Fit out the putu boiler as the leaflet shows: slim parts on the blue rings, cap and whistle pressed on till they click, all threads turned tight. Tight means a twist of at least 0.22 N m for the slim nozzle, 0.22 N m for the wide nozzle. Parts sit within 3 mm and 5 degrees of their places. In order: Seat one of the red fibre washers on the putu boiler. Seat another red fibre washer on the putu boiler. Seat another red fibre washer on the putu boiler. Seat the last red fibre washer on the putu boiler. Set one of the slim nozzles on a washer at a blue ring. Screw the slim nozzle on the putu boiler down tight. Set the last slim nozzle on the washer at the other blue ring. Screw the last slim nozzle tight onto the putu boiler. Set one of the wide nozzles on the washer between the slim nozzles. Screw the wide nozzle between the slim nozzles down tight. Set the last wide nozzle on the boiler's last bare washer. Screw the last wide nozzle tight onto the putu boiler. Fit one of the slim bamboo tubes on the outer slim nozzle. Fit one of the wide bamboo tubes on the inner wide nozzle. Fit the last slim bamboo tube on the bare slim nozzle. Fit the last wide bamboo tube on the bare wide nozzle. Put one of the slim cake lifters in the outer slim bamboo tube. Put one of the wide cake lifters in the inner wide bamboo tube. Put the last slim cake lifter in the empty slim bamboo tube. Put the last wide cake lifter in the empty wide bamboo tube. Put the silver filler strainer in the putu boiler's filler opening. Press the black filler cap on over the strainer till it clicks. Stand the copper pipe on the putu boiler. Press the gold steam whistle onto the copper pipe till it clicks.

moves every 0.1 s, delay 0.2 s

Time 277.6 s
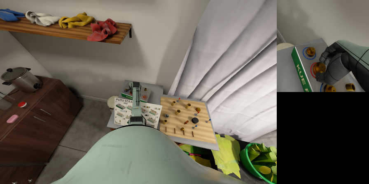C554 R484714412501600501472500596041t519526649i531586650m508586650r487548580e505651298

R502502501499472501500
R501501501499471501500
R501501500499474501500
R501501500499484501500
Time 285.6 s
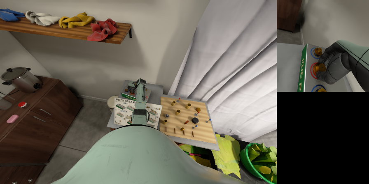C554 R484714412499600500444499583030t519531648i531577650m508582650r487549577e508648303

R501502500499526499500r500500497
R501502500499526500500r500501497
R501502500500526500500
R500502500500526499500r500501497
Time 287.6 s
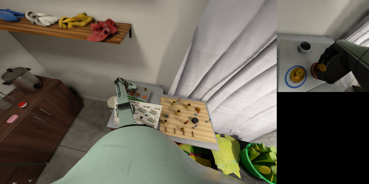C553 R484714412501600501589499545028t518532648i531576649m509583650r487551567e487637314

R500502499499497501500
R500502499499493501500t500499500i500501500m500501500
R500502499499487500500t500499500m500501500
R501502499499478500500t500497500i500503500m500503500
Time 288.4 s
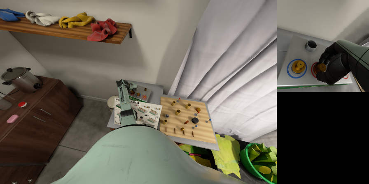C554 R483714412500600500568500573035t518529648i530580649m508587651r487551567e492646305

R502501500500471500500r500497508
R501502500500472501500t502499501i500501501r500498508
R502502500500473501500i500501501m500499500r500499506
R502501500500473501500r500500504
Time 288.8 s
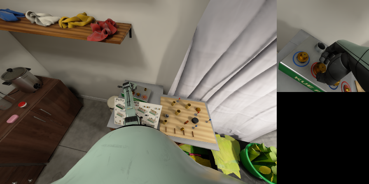C554 R483714412501600500529500596040t518527648i530585649m508587650r487550573e498651297

R502501500500473501500
R502501500500474501500
R502501501500474501500r500500501
R502501501500473501500
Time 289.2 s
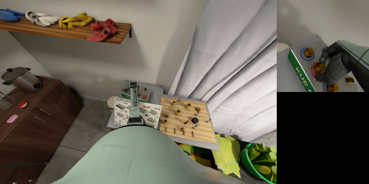C554 R483715412500600500482500598041t519526649i531586650m508586650r487549579e504652298

R502501501499473501500
R502501501499473500500
R502501500499472500500
R501501500499470501500
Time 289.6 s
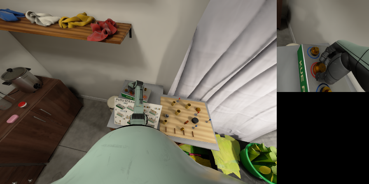C554 R484714412500600500445500583041t519526649i531586650m508586650r487549580e509646306

R501501501500477501500
R501501501500489501500
hold
hold
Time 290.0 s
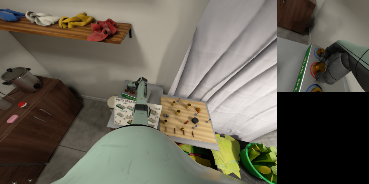C554 R483715411500600501418500558041t519526649i531586650m508586650r487549580e511638315

hold
R502501501499501500500t500505500i500496500m500497500
Rt500507500i500494500m500495500
R501502501500501500500i500494500m500495500
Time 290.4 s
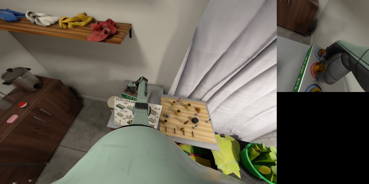C553 R484714412500600500418500557041t519526649i531586650m508586650r487549580e512638316

R501502501500502500500t500506500i500494500m500495500
R501502501500502500500t500501500i500494500m499500500
R501502501500503500500i500494499m500500499
R501502501500505500500t500506498i500498499m500497499
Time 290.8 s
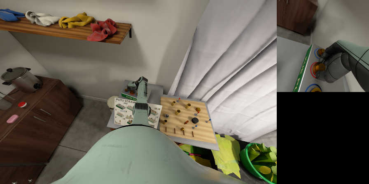C553 R484714412500600500420500559030t519531650i531578650m508582651r487549580e512638315

R501502501500509500500t501512497i499496499m500495499r500500498
R501502500500518500500t501513497i499496499m500495499r500500496
R501502500500526500500t502514497i499495498m500494498
R501502501500528500500t502515497i499494498m500492498r500500496
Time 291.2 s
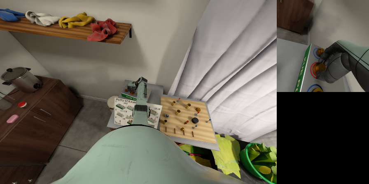C554 R484714412500600500427500569029t519531649i531577650m508582650r487549579e510643309

R501502501500527500500t503516496i499493498m500491497r500500497
R500502500500526500500t503518496i499492498r500500497
R500502500500526500500r500500497
R500502500500526500500r500501497
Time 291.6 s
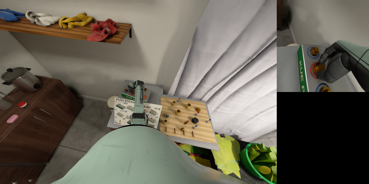C553 R484714412499600500457500590029t519532649i531577650m508582650r487549574e507649302

R500502500500526499500m499490497r500501497
R500502501499526499500
R500502501499526500500r500501497
R500502500499526500500
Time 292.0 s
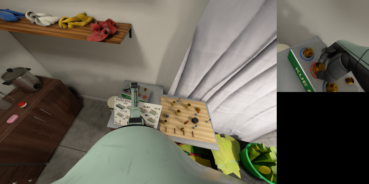C553 R484714412499600501496499600028t519533649i531577650m509582650r487550571e503652296

R500502500499527500500
R500503500499528500500t504517496r499501499
R500503500499529499500
R499503500499530499500
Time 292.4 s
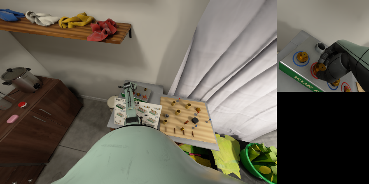C553 R484714412499600501537500593028t518533649i531576650m508582650r487550568e498651297

R499503501499528500500
R499503501498526501500
R500503501498526501500
R499503500499519500500t506517495
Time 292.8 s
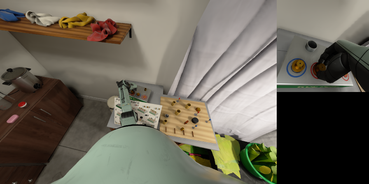C553 R484714412500600502576499565027t518533649i531576650m508582650r486551567e490642309

R499503500499509500500
hold
hold
R500502500499499501500t504513497i499495499m500492497
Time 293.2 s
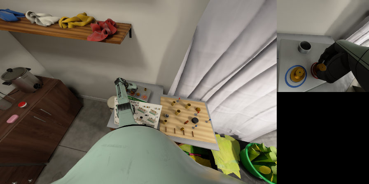C553 R484714412501600501589499545027t518533649i531576650m508582650r486551567e487636315

R500502500499498501500t501504499i500498499m500497499
R500502500499497501500t499500500i500501500m500501500
R500502500499496501500t499499500
R500502500499493501500t500499500i500501500m500501500
